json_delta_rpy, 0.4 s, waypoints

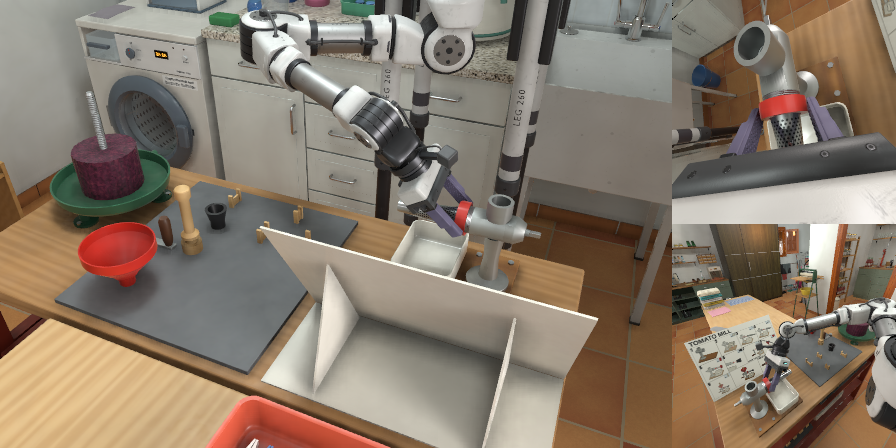R 555 134 979, -22 62 -75, 96 0 -28, 58. Base. Camera 1400 291 1558, -74 -34 -58, -41 91 -1

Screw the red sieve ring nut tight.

{"arm": {"position": {"x": 2.5, "y": -0.2, "z": -2.8}, "rotation": {"roll": -0.3, "pitch": 48.9, "yaw": 0.0}, "grip": 0.44}, "base": {"forward": -0.1, "left": -0.1, "turn_left": 0.0}}
